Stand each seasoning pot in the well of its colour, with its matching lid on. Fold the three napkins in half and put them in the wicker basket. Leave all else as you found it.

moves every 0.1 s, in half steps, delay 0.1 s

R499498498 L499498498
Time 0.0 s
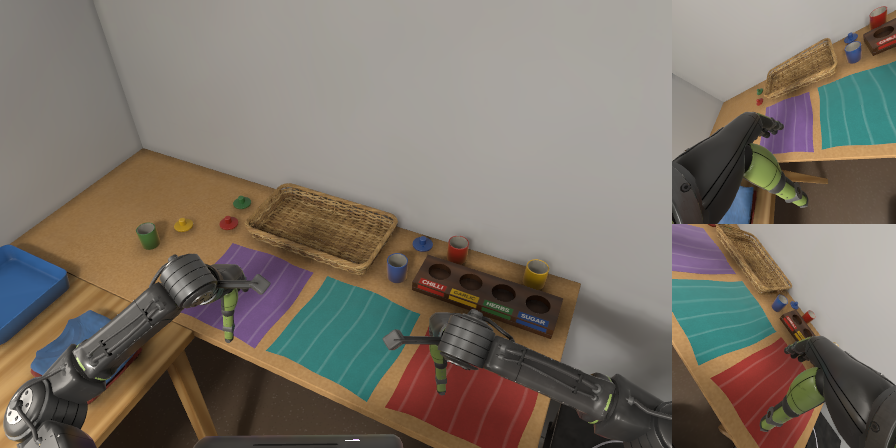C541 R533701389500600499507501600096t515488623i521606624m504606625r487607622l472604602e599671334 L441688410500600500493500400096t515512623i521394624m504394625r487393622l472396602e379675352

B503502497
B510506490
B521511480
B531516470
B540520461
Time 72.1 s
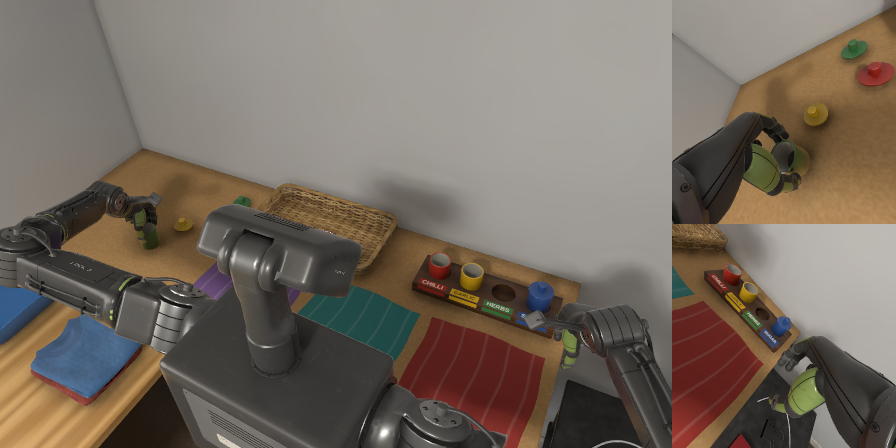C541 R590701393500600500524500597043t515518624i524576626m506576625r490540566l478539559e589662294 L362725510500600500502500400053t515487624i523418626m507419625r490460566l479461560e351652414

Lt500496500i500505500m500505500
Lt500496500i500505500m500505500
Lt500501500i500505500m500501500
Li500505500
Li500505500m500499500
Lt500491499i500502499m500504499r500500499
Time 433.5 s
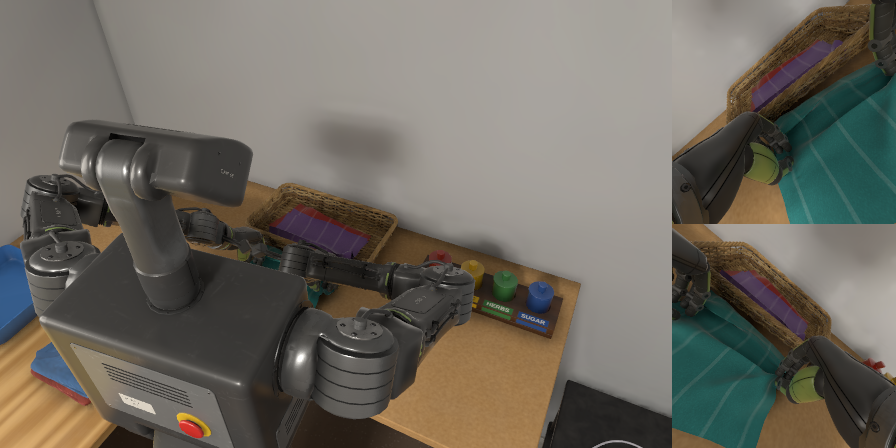C541 R474728458496600504542499591000t516543623i521556625m503557625r487552622l472554609e534670400 L434733483504600497445500416010t515463623i521440625m504436625r487442622l472440609e352649447

Ll500501500
Lr500501500
Lt500503501
L496506493
L496500493
L496494493i500499500
L499486494t500503500i500498500m501500500r500497500l500497501
L500478496t500507500i500494500m500496500r500491500l500491501
L500478496t500508500i500493500m500494500r500488500l501491500
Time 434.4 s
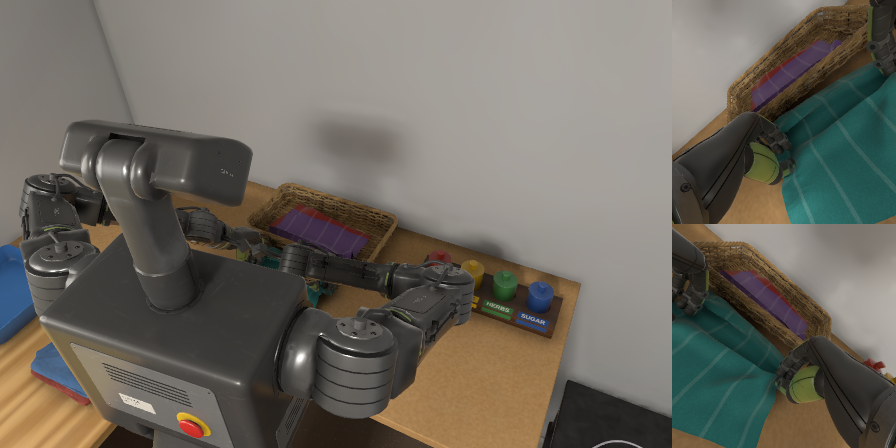C541 R474728458496600503542499591000t516543623i521556625m503557625r487552622l472554609e534670400 L433732482504600496446499416013t515467624i521439625m504437625r487443622l472441609e352648446

L500482496t500509500i500491500m500493500r500488500l500491500
L501488493r500492500l500492500
L501492493t500506500i500494500m500495500r500494500l500492500
L501496493
hold
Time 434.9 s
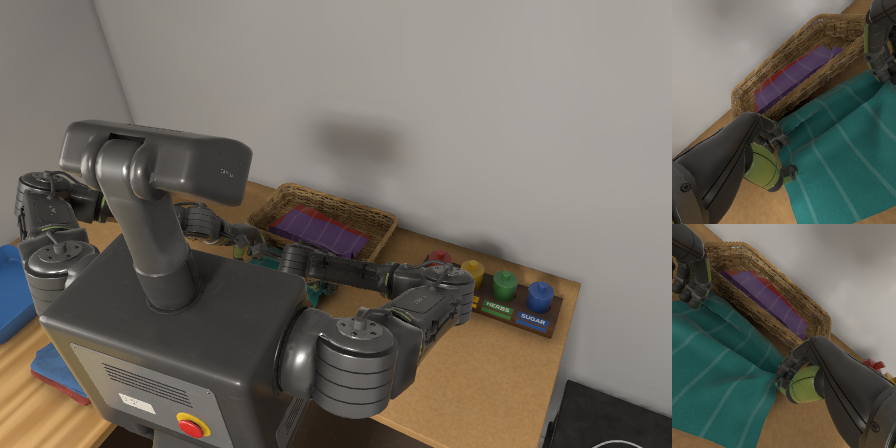C541 R474728458496600504542499591000t516543623i521556625m503557625r487552622l472554609e535670400 L433728481504600496446499416033t515477624i521429625m504429625r487428622l472427610e350646446

L502498495
hold
hold
L503500501t500502500i500498500m500498500r500498500l500498500
L506504503t500504500i500497500m500496500r500496500l500497500
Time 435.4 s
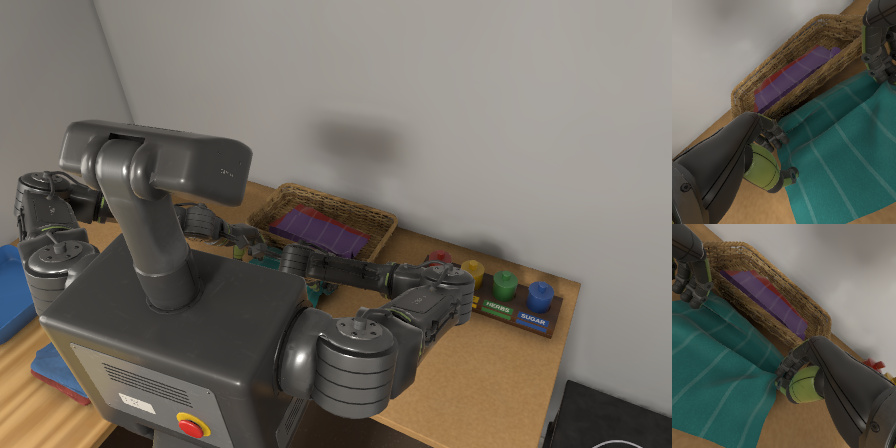C541 R474728458496600504542499591000t516543623i521556625m503557625r487552622l472554609e535670400 L433728481504600496446499416038t515480624i521427625m504427625r487426622l472424609e350646446

L506508503l500497500
L506510503
L505512502
L504510500
L502504499
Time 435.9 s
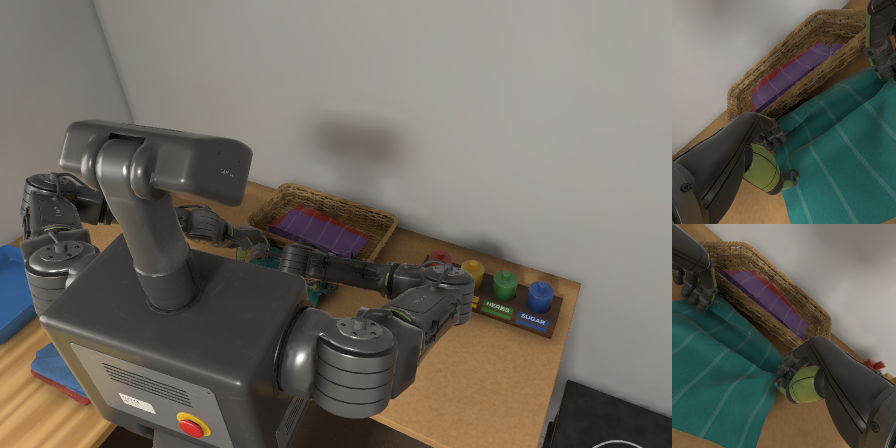C541 R474728458496600504542499591000t516543623i521556625m503557625r487552622l472554609e535670400 L435732482504600496446499416045t515483624i521424625m504423625r487423622l472421609e352648447

hold
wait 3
L501500497
L501502497
L501502497
L501502497
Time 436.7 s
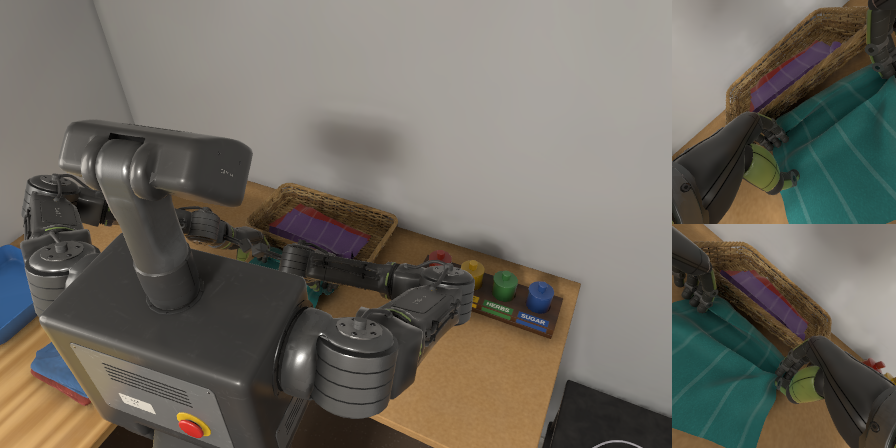C541 R474728458496600504542499591000t516543623i521556625m503557625r487552622l472554609e534670400 L435733482504600496446499416045t515483624i521424625m504423625r487423622l472421609e353649447

L501502497
L501504497t500499500r500503500l500502500
Lt500493500i500502500m500500501r500505500l500505500
L499502494t501487499i500505500m500502501r500505500
Lt501480496i500509499m500504500
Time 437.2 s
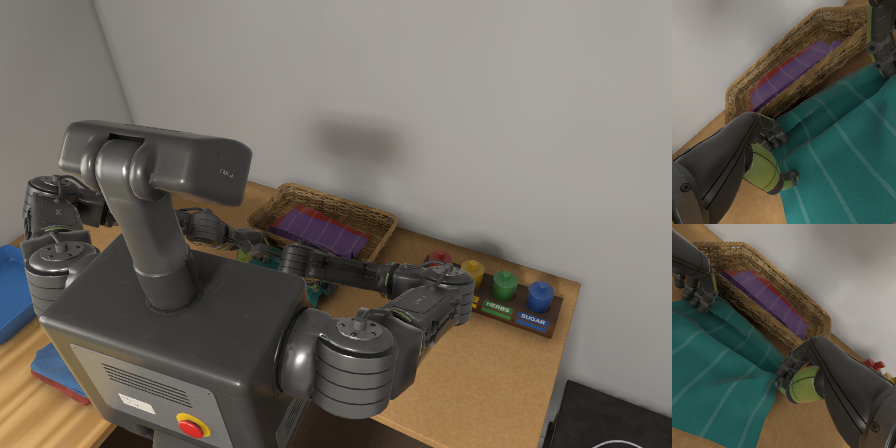C541 R474727458496600504542499591000t516543623i521556625m503557625r487552622l472554609e534670400 L435733482504600497446499416043t515482624i521424625m504424624r487425622l472423609e353649447

L498504492t502479495i500512498m500507499r500503500l500503500
Lt501485496m500508499r500504500l500504500
L497502490t500495499r500505500l500505500
Lt499502501i500501500m500506500r500505500l500505500
L496502493t499505502i500499501r500504500l500504500
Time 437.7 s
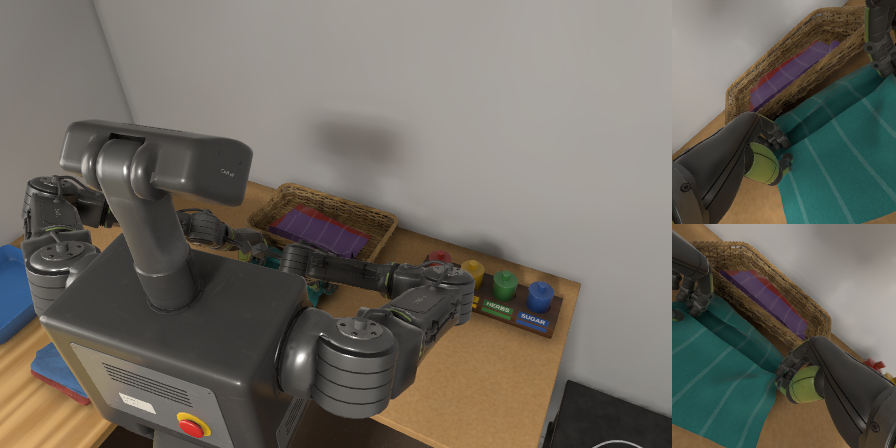C541 R474728458496600503542499591000t516543623i521556625m503557625r487552622l472554609e534670400 L435733482504600497446500416012t517459620i521437623m504428624r487430622l472428609e352649446

L496504493t499507502i500498501r500501500l500501500
Lt499513504i500495502m500503501r500498500l500498500
L498504492
L497504490t500506502m500499501r500502500l500501500
Lt500494499i500503499m500501500l500503500
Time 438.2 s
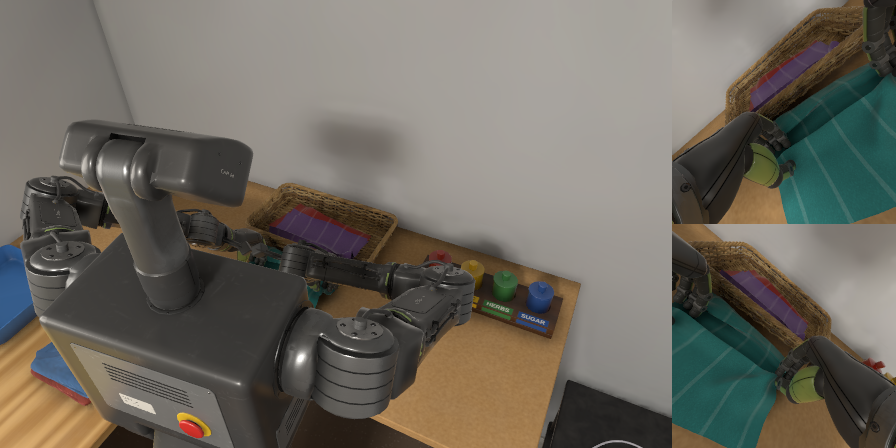C541 R474728458496600504542499591000t516543623i521556625m503557625r487552622l472554609e534670400 L434733481504600497446500416025t515471624i521433625m504430625r487433622l472431609e352649446

L495504491t501486496i500507498m501503499
L495504491t500497500i500502500m500501500
L497504490t501494498i500503499m500504499
Lt501489497i500506499m500506499
Lt502484494i500509497m500508498r500501500l500501500
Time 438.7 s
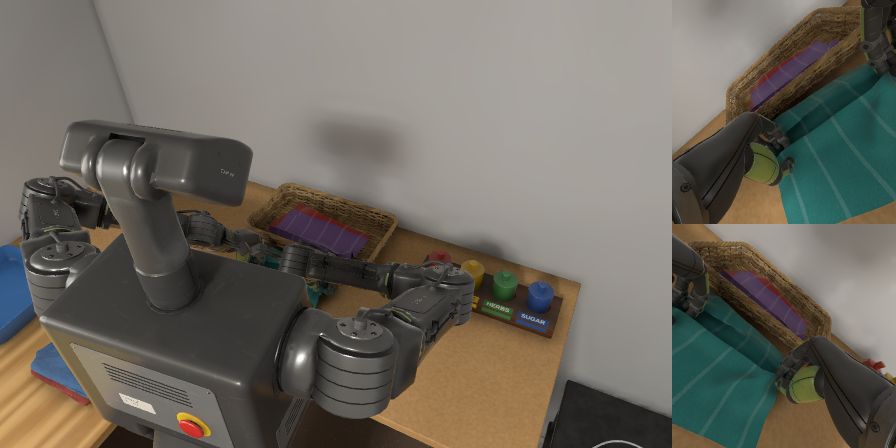C541 R474728458496600504542499591000t516543623i521556625m503557625r487552622l472554609e534670400 L434733480504600497446500416018t515465623i521436625m504428625r487436622l472433609e351649446

hold
Lt500495498i500504499m500505499r500502500l501503500
Lt500500501i500502500m500503500r500502500
Lt499503502i500500501m500501501
Lt499505502r500502500l500501500
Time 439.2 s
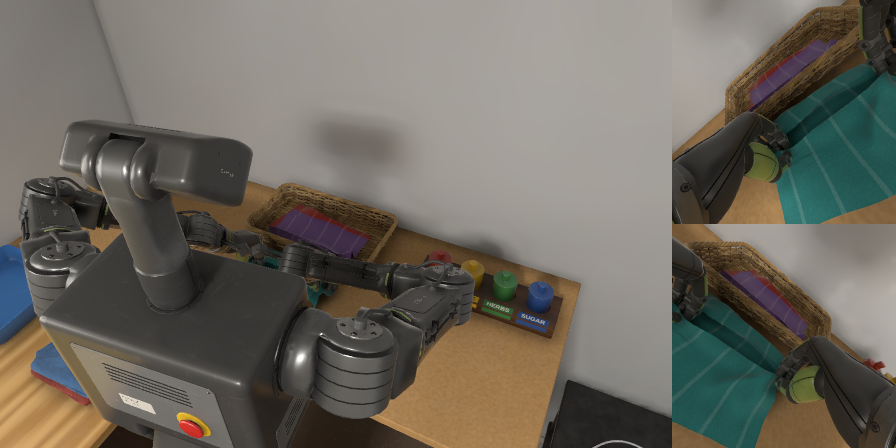C541 R474728458496600504542499591000t516543623i521556625m503557625r487552622l472554609e534670400 L434733480504600497446499416003t517455620i521441623m504433624r487437622l473436609e351649446

Lt499505502i500499501r500502500l500501500
Lt499514503i500494501m500502501r500497500l500497500
Lr500496500l500496500
Lm500503502
Lr500498500
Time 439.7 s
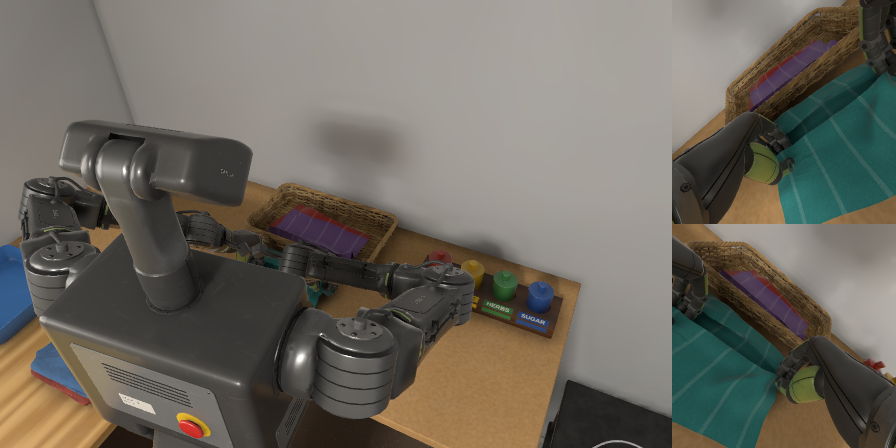C541 R474728458496600504542499591000t516543623i521556625m503557625r487552622l472554609e534670400 L434733480504600497446499416017t515467624i521437625m504434625r487437622l473435609e351649446

hold
Lt500498500i500502500r500502500l500503500
Lt500495499i500501500m500502499r500505500l500505500
L499504494t500498500r500503500l500502500
L499502494t500495499i500501500m500503499r500504500l500504500
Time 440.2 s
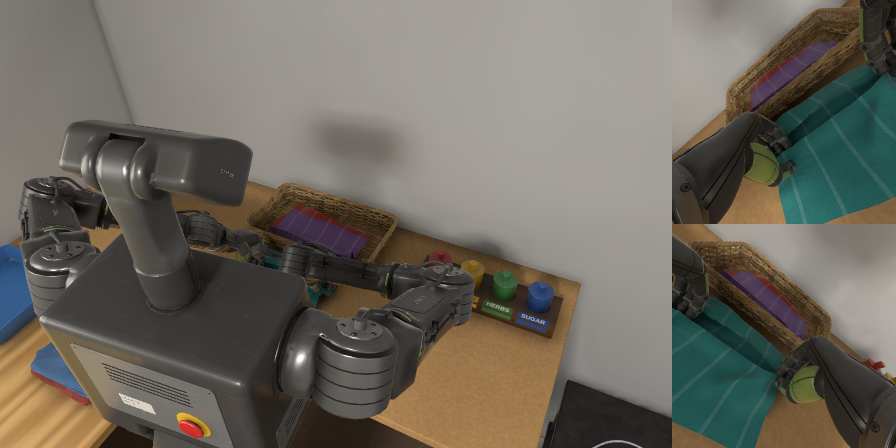C541 R474728458496600504542499591000t516543623i521556625m503557625r487552622l472554609e534670400 L434733480504600497446500416018t515468624i521436625m504435625r487438622l472436609e351649446

Lt501488497i499506499m501505499l500502500
Lt502480493i499510497m501507498
Lt500502500i500499500m501500500r500501500
Lt500502501i501500500m500501500r500502500l500502500
Lt499510503i501496501m499498501
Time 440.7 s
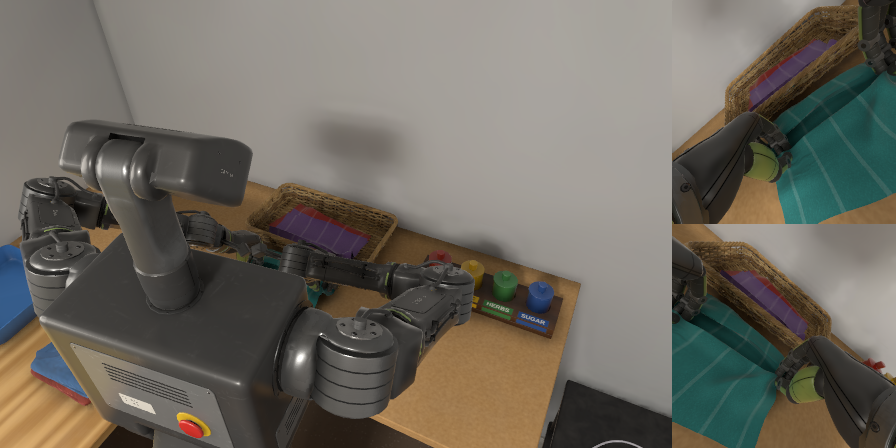C541 R474727458496600504542499591000t516543623i521556625m503557625r487552622l472554609e534670400 L434733480504600496446499416004t516458621i521441624m505439624r487441622l472439609e351649446

Lt500497500i500502500m500500501r500501500l500501500
Lt501488495i499506498m500503499
Lt502482493i499510497m500504499
Lt499507502i500498501m500500501r500498500l500498500
L501500497t500505502i500498501m500498501r500501500l500501500
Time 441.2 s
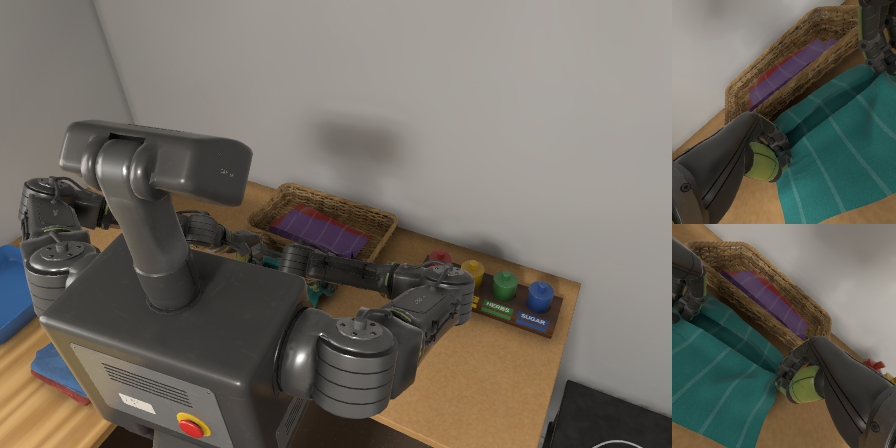C541 R474728458496600504542499591000t516543623i521556625m503557625r487552622l472554609e534670400 L434733480504600496446499416000t516456621i521442624m504441624r487442622l472440609e351649446

Lt501496499i500503499m500500501
Lt502484494i500508497m500503499l500502500
Lt501487495i500506498m500502499
Lt499508503i500496502m500502502r500505500l500506500
Lm500502502
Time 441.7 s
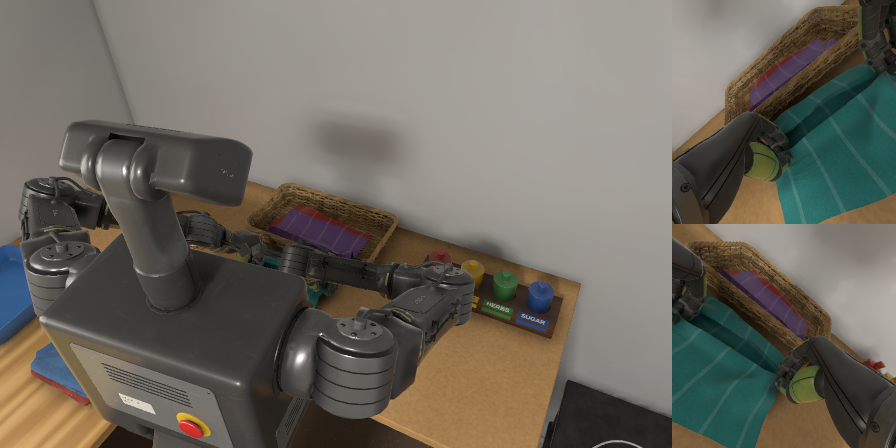C541 R474728458496600504542499591000t516543623i521556625m503557625r487552622l472554609e534670400 L434733480504600496446499416000t516456622i521442624m504442623r487443622l472441609e351649446

Li500496501r500506500l500506500
Lm500504500r500506500l501506500
Lm500505500r500505500
Lt500499500m499500500r500502500l500502500
Lt501490497i500505499m500501499r500495500l500495499
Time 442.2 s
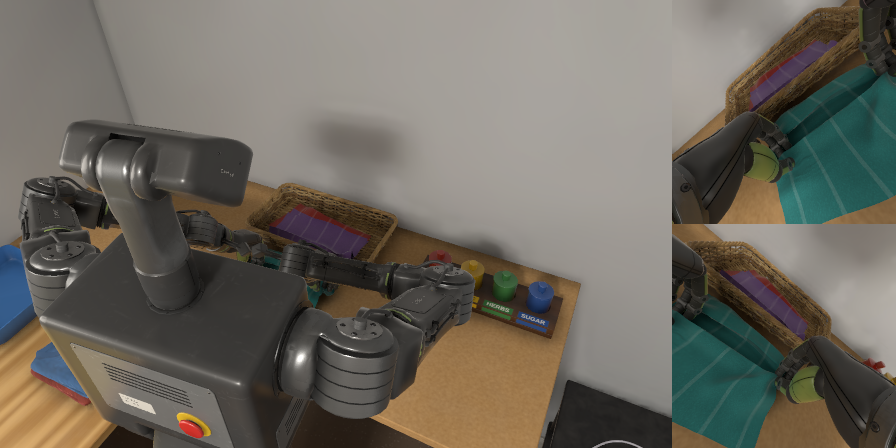C541 R474728458496600504542499591000t516543623i521556625m503557625r487552622l472554609e534670400 L434733480504600497446499416008t515464624i521439625m504445625r487452622l473450610e351649446

L497502495t502481493i500509497m500503498
L498500496t502478491i499512496m501505498
hold
Li499508497
Lm500505498
hold
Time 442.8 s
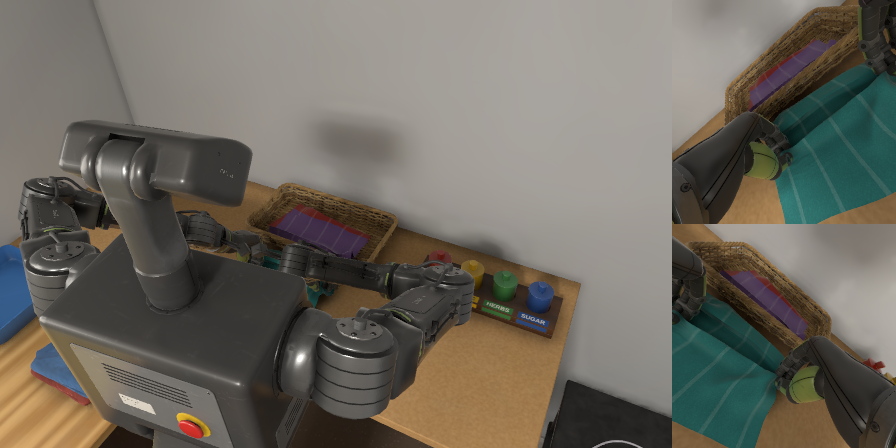C541 R474727458496600504542499591000t516543623i521556625m503557625r487552622l472554609e534670400 L434733480504600496446499416000t516457622i521443624m504445624r487446622l472445609e351649446

L501500497r500501500
Li500509497
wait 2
R502496499 L501496497
R501494497 L501492497
R501488497 L501482497
R501480497 L501470497
R501476497 L501462497
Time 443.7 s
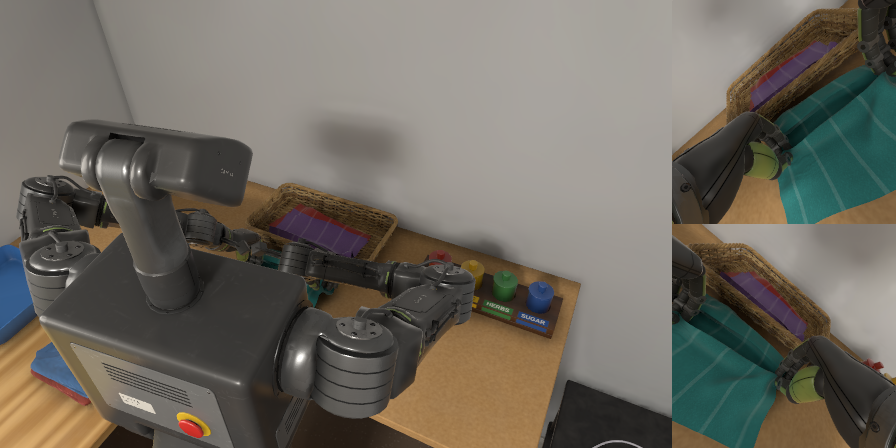C541 R474727458496600504542499591000t516543623i521556625m503557625r487552622l472554609e535669400 L433732480504600496446499416000t516456622i521442624m504447624r487447622l472445609e351649446

R500474496498500501500 L501460497
R500472496e504482507 L501458497503500501500
R501470497 L501458497t501484493
R501468497 L501456497
R500464496t501516493i499488496r500499500l500499500 L501458497
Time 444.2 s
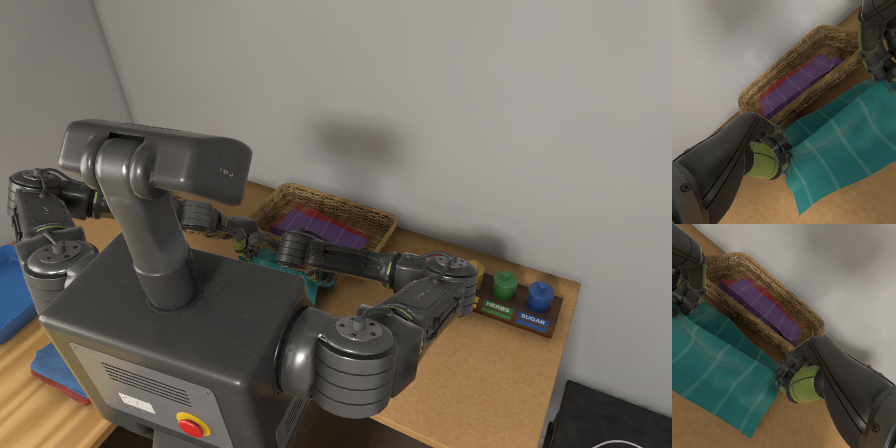C541 R474719458495600503542499591000t516544622i521556625m504555625r487552622l472554609e536666401 L433720480504600497446500416000t516456622i521442624m504447624r487447622l472445609e348644445

R500460496 L501458497l500501500
R499460498 L500458500
R499462498t501517492m501495498 L502458499
R501460497i499488495 L503458496e496476500
R501460497e503476510 L501458497
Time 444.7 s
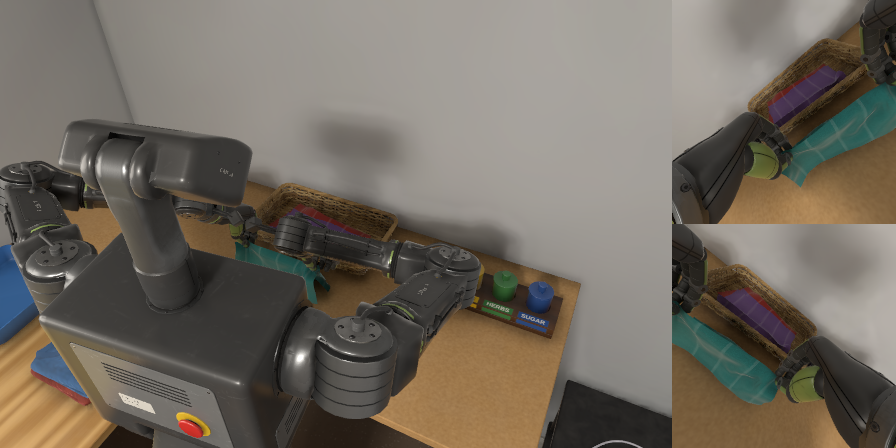C541 R474709458495600503542499591000t516544623i521556625m504555625r487551622l472553609e536662403 L433710480504600497446500416000t516456622i521442624m504447624r487447622l472446609e346639444

R500462496 L501458497
R500462496 L502460499
R500468496 L501468497
R501476497 L502474499
R502484499 L501482497
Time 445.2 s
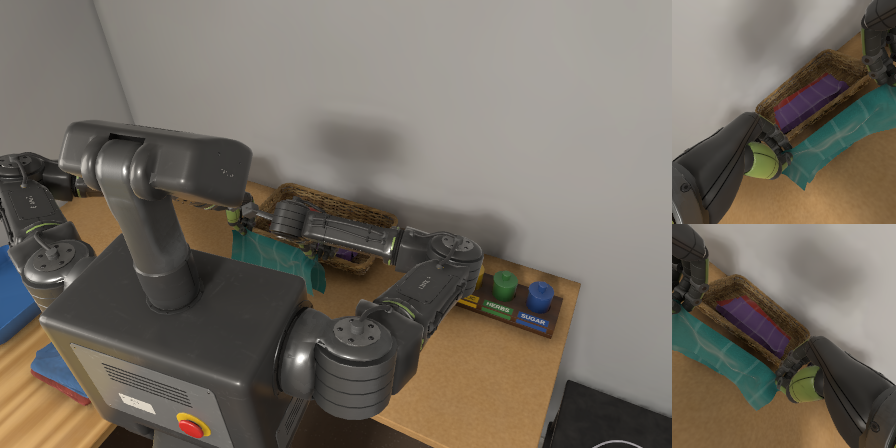C541 R474700458495600503542499591000t516544623i521556625m504555625r487551622l472553609e537657405 L433700480503600497446500416000t516456622i521442624m504447624r487447622l472446609e345634443

hold
R501496497
hold
hold
hold
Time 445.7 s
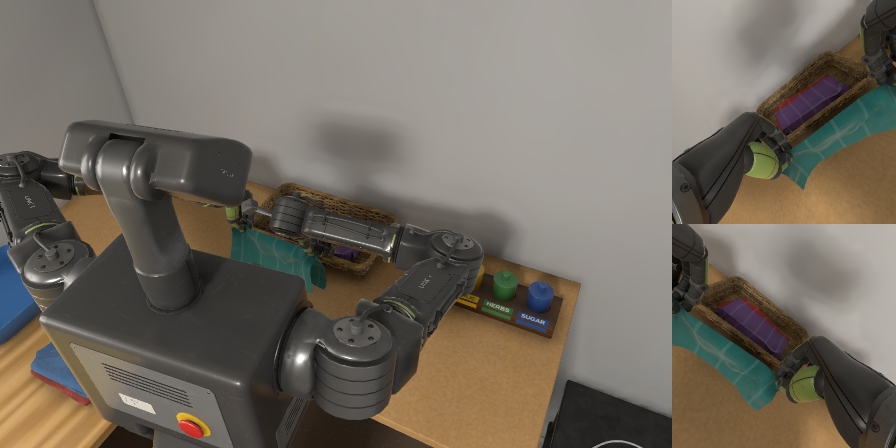C541 R474698458495600503542499591000t516544623i521556625m504555625r487551622l472553609e537656405 L433699480503600497446500416000t516456622i521442624m504447624r487447622l472446609e344633443

hold
hold
hold
hold
hold
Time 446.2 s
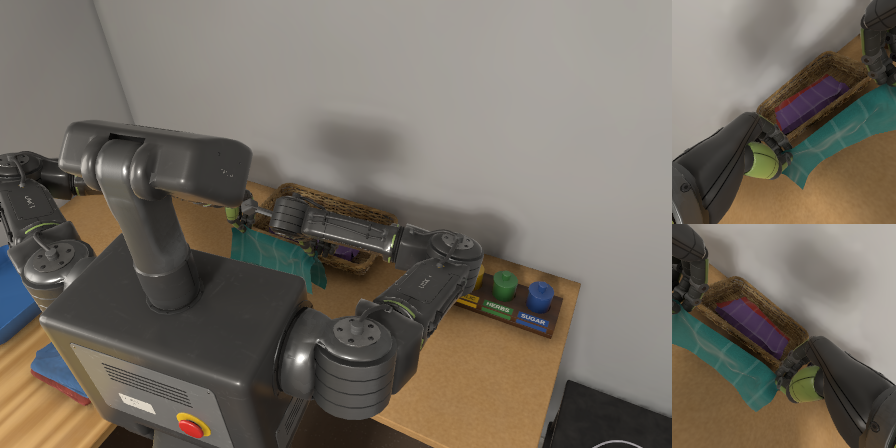C541 R474698458495600503542499591000t516544623i521556625m504555625r487551622l472553609e537656405 L433699480503600497446499416000t516456622i521442624m504447624r487447622l472446609e344633443

hold
hold
hold
hold
hold
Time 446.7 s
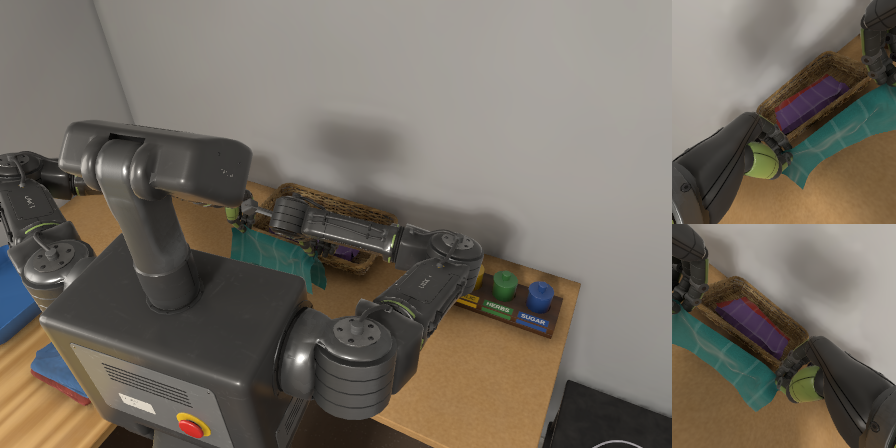C541 R474698458495600503542499591000t516544623i521556625m504555625r487551622l472553609e537656405 L433699480503600497446499416000t516456622i521442624m504447624r487447622l472446609e344633443

hold
hold
hold
hold
hold
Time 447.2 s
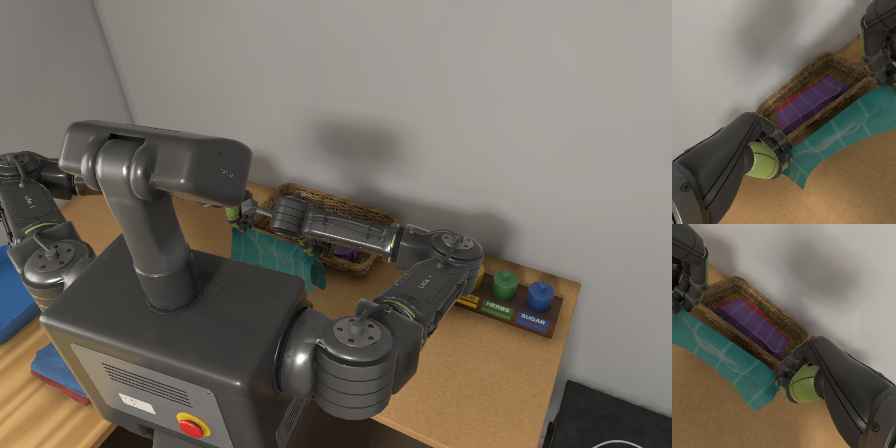C541 R474698458495600503542499591000t516544623i521556625m504555625r487551622l472553609e537656405 L433699480503600497446499416000t516456622i521442624m504447624r487447622l472446609e344633443

hold
hold
hold
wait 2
R503500501 L503498501
R506504506 L506502506499500498500
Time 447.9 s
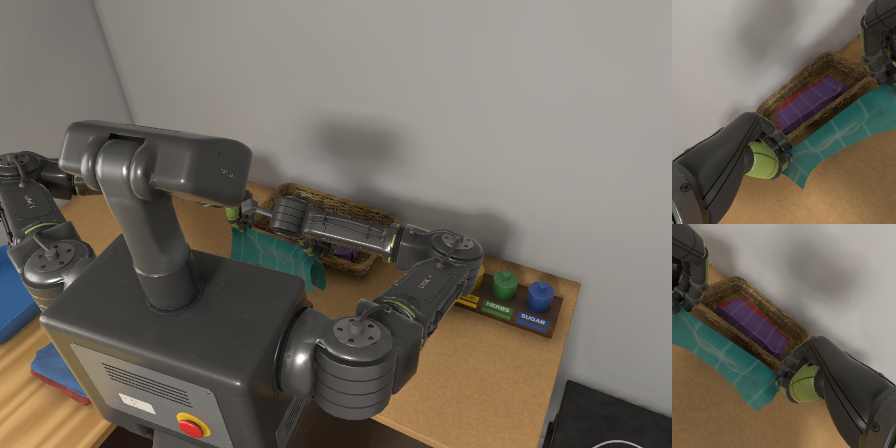C541 R474698458495600503542499591000t516544623i521556625m504555625r487551622l472553609e537656405 L433699480503600497446499416000t516456622i521442624m504447624r487447622l472446609e344633443

R508508514 L508506514
R510512519 L511510521
R514512526 L514512526502498499500
R519512531500500500500 L517512532
R520510533 L518508534502500499500
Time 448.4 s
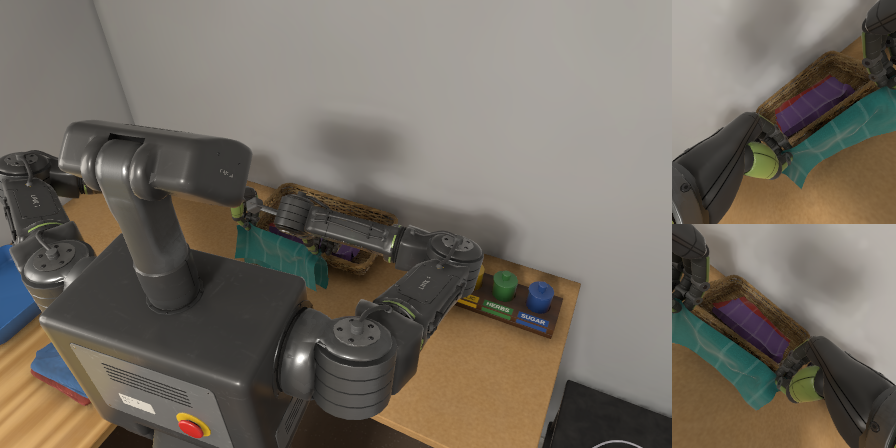C541 R476701463495600502542500591000t516544623i521556625m504555625r487551622l472553609e537657405 L435701485504600497446500416000t516456622i521442624m504447624r487447622l472446609e348635445

R520508533 L520506533
R520506533502500499500e501494502 L519508531502500499500
R520506533e499492503 L521508532
R520508533504500498500e498498501 L520508533504500498500
R520512530e496502502 L520510533
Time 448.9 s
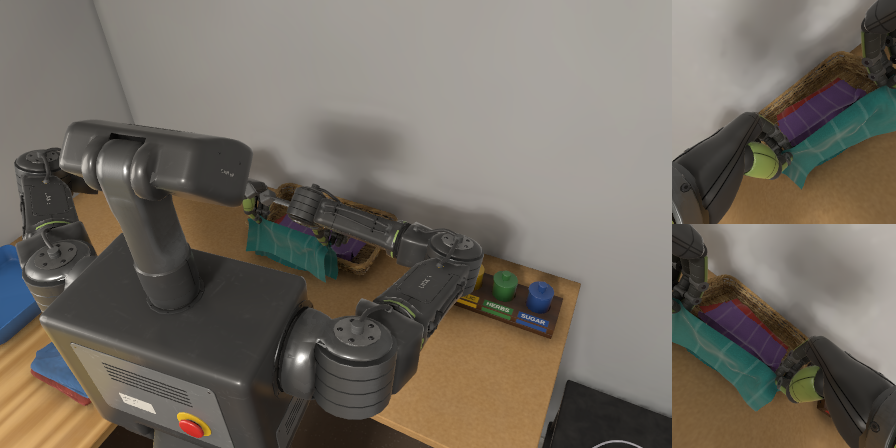C541 R480704472496600502542500591000t516544623i521556625m504555625r487551622l472553609e537656405 L440704494505600497446501416000t516456622i521442624m504447624r487447622l472446609e354636450

R519516528 L518514529
R518516529504500500500 L517518527504500498500
R517518527 L517520527
R516522526504500498500 L517520527504500498500e532510513
R517522527504500498500 L517520527504498498500e528510510
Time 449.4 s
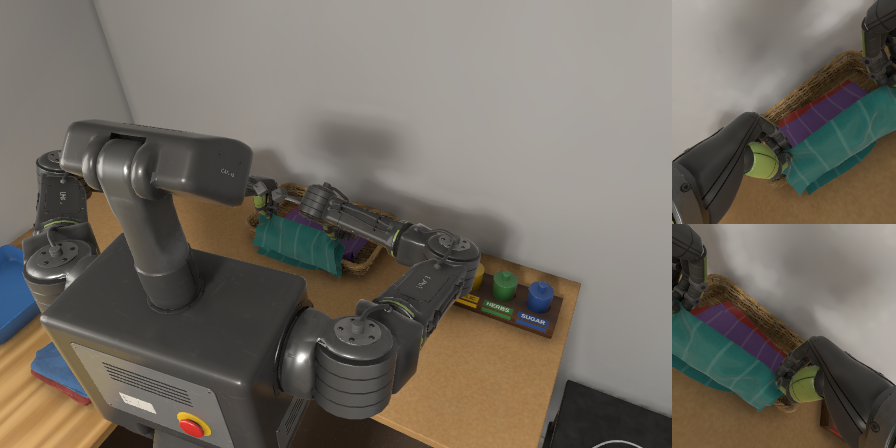C541 R486709481496600505542497591000t516544623i521556625m504555625r487551622l472553609e535658405 L445709504507600500446503416000t516456622i521442624m504447624r487447622l472446609e361639453

R517522527504500498500 L516522526504500498500e527514508
R518522525504500498500 L516522526504500498500e530514509
R518520525505500497500 L517520527505500497500
R519520526 L518522525
R517518527504500500500 L517518527504500498500
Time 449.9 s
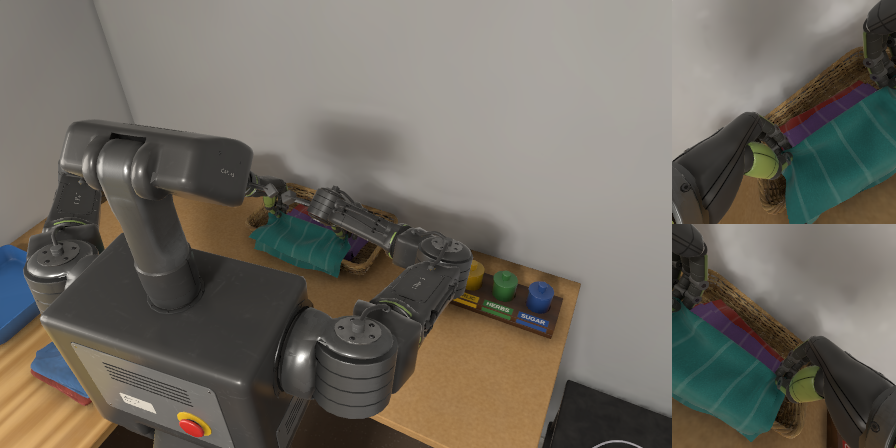C541 R490716489499600508542494591000t516544623i521556625m504555625r487551622l472553609e533660406 L450716512509600503446507416000t516456622i521442624m504447624r487447622l472446609e369642455

R517518527504500500500 L518518529505498497500
R518518529505500497500 L517518527506500499500
R518516529505500497500 L517516527506500499500
R518514529505500497500 L518514529505500497500
R519512531507500496500e476498510 L518514529505500497500
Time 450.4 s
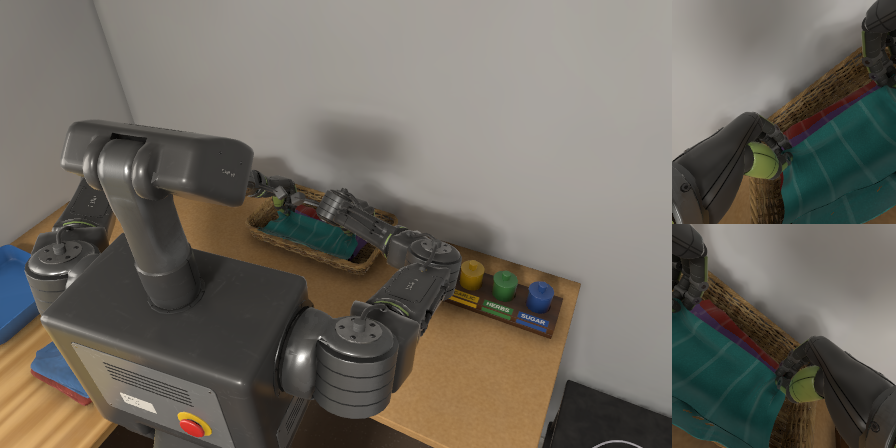C541 R494721497500599511541490591000t516544623i521556625m504555625r487551622l472553609e528662407 L454721520510599506446510416000t516456622i521442624m504447624r487447622l472446609e377647457

R519512531 L519512531505500497500
R520510530505500497500 L518512529505500497500
R519512528505500497500 L519512528505500497500
R517510527 L517510527
R514508522504500500500 L514508522504498500500
